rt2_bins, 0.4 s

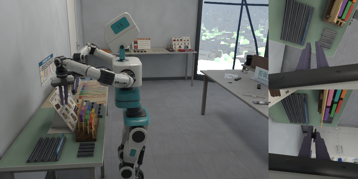R 417 170 334, 8 61 -79, -99 13 0, 13. L 451 370 322, 1 -1 -100, -91 -42 -1, 14. Base. Camera 157 1817 864, -9 -95 -31, -100 10 0

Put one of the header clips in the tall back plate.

0 106 158 88 127 128 148 255 128 128 128 128 128 128 228 128 128 128
